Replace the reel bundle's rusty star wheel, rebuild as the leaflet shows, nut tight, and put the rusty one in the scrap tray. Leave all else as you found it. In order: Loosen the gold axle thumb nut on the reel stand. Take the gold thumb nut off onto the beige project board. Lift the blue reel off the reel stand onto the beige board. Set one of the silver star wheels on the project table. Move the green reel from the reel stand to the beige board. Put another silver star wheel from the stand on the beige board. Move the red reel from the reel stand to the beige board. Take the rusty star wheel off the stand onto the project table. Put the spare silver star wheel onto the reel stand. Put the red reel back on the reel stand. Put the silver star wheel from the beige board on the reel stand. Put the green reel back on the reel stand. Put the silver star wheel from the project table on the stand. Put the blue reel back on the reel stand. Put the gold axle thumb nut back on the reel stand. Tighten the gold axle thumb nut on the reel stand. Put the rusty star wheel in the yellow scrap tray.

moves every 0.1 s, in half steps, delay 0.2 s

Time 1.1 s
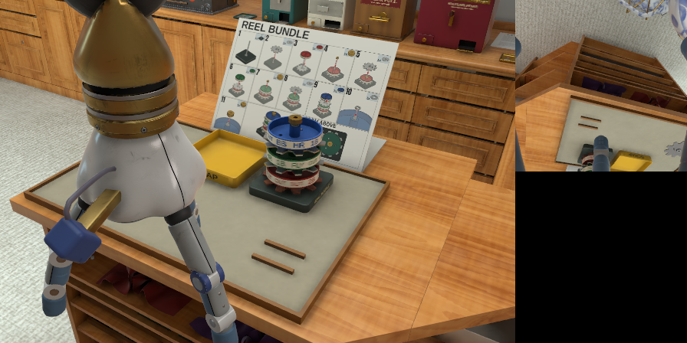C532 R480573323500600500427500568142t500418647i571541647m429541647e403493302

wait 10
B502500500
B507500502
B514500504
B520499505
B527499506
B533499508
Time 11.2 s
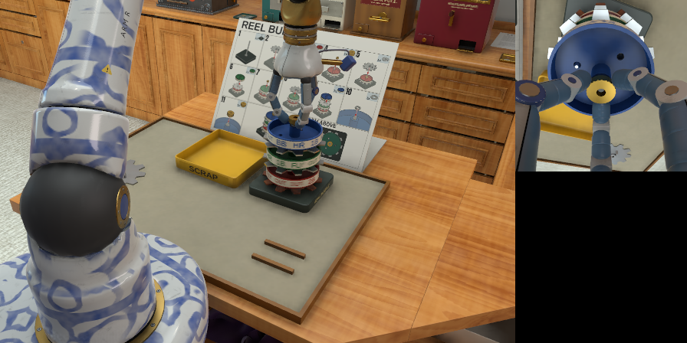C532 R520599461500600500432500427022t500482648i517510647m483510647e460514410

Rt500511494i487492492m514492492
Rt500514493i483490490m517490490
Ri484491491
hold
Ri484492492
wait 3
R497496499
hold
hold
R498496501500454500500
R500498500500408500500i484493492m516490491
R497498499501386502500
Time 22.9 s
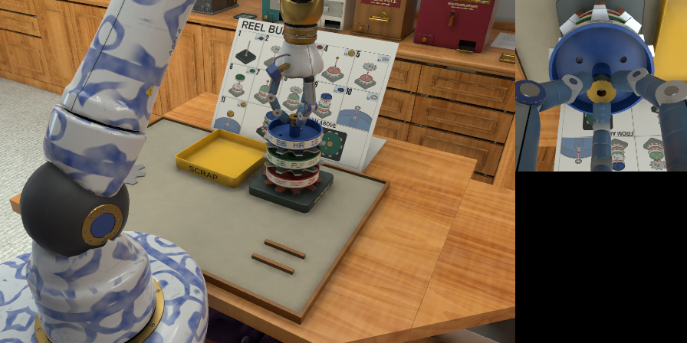C532 R520599461500600501445500583020t500483646i516509646m484510646e484509393

R500502500500386500500
R500502500500388500500
R500502500500388500500i489494495m510496495
R500502500500386500500
R500502500498388501500
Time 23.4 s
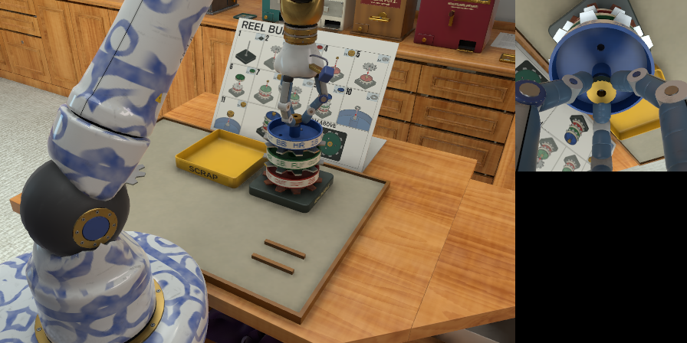C532 R520599461500600501400500495020t500483646i516510646m484510646e489510390

R498502501500396500500
R498502501500406500500
R498502501500428500500e528512489
R498502501500462500500
R499502498
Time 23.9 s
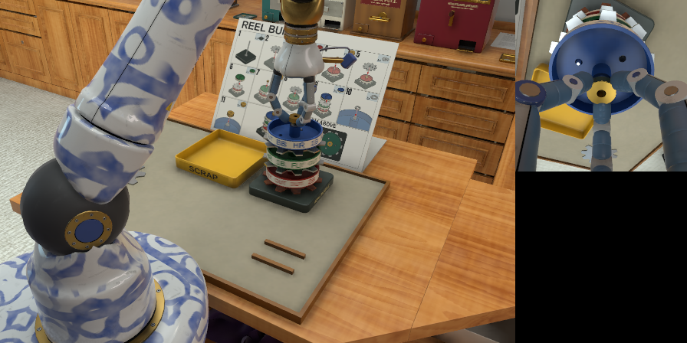C532 R520599461500600501448501415020t500483646i516509646m484510646e494512387

hold
hold
Rt500504498i494497498m506497498
R498500501498508501500t500501500i499500500m501500500
R500500500498548501500t500499500i501500500m499500500
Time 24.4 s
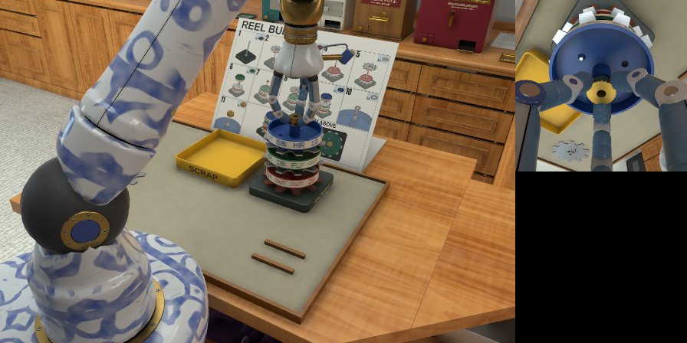C532 R520599461500600501463501407020t500483646i516509646m484510646e497513386

R500500500500590500500t500499500i501501500m499501500
R497500499500610500500t500498500i502501500m498500500
R498500501500614500500t500497500i502502500m498501500
R500500500500614500500
R500498500500614500500m500500499
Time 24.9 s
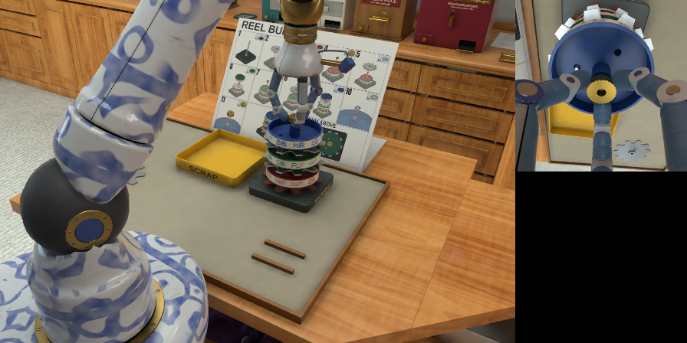C532 R520599461500600500415500448025t500480647i518510646m482512646e493512388

R500498500500612500500t500498500m499500500
R500500500500612500500t500498500i501500500
R500500500500614500500m498500501
R499498498500614500500t500499500i501500500
R499498498500614500500
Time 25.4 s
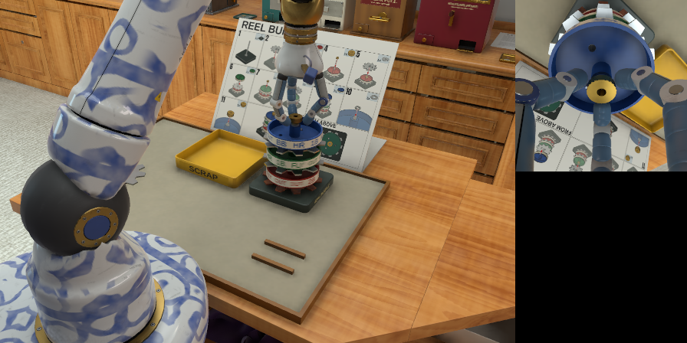C532 R520599461500600501412499547029t500477646i520512646m481512646e488510391

R500500500500612500500
R501500502500612500500
R500500500500614500500
R500500500500614500500
R500500500500614500500
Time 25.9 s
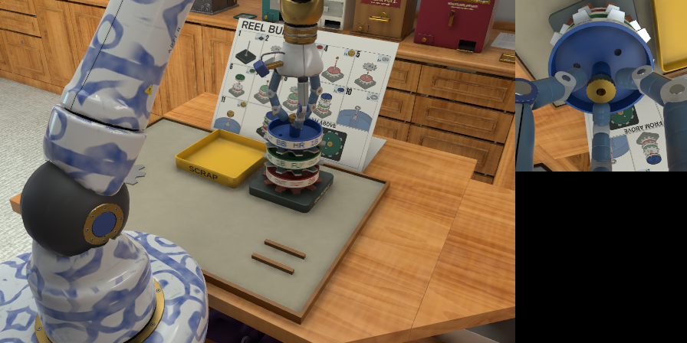C532 R520599461500600501495499600031t500476646i520512647m480512647e483509394

R500498500500614500500
R500498500500612500500
R500500500500612500500
R500500500500614500500
R500500500500614500500
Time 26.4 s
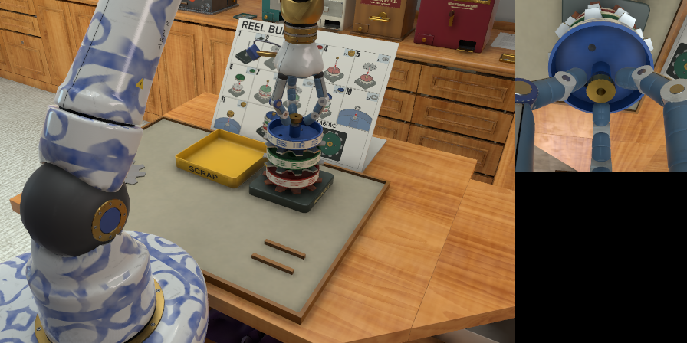C532 R520599461500600500584500555031t500476646i520512647m480512647e478509397

R499500498500612500500
R499500498500612500500
R500500500499614498500
R500500500499614498500
R500500500500612500500
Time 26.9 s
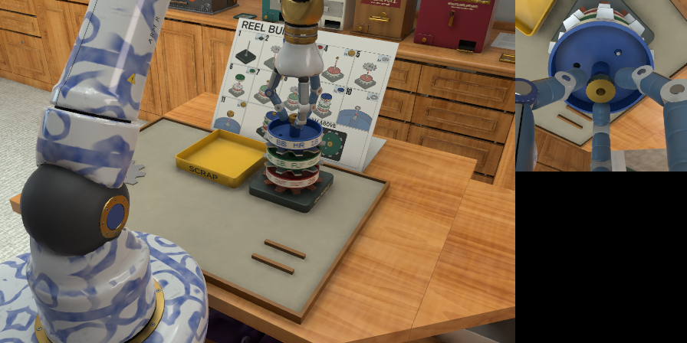C532 R520599461499600500590501456031t500476646i520512647m480512647e474509400

R499498498502612499500
R500498500500614500500
R498498501500614500500
R500500500500612500500t500502500i498499500m502498500
R500500500499602498500t500505500i496498500m504497500
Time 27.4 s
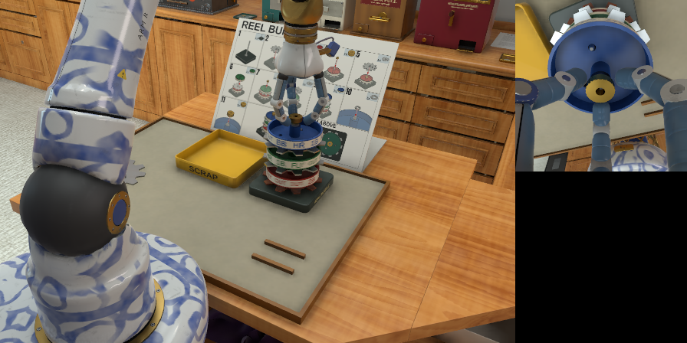C532 R520599461499600501507501400031t500476646i520512647m480512647e469510403

R500500500499590498500
R500500500500572500500t500505500i496498500m505498500e478510518
R500500500500540500500t500505500i495497500m505498500
R500500500t500499500m500499500
Rt500503499i496498498m503497498
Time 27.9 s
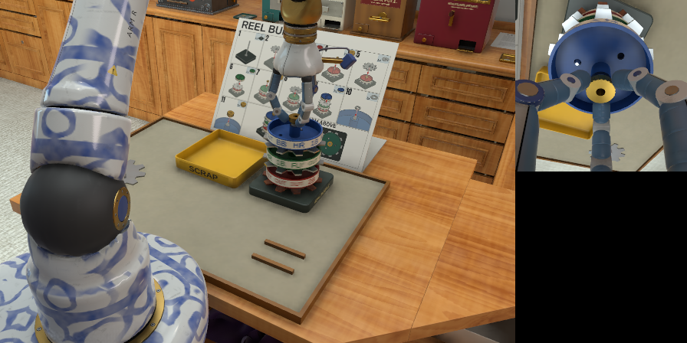C532 R520599461500600501433500426023t500481647i517510647m483511647e464512407

Rt500506497i492496496m507494496
R500500500500482500500t500508496i493496495m509494495
R500500500500440500500t500507497i493496496
R500500500500404500500
R500498500500388500500t500507497i493494496m509494496
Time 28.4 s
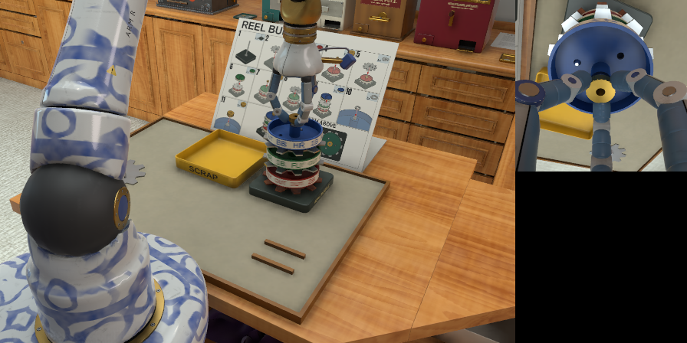C532 R520599461500600500439500420021t500482646i515510646m484510647e463512408

R500498500500386500500t500508496i492493495m510494495
R500498500500386500500t500509496i491493495m511493495
R500500500500386500500
R500500500500386500500
R500498500500386500500
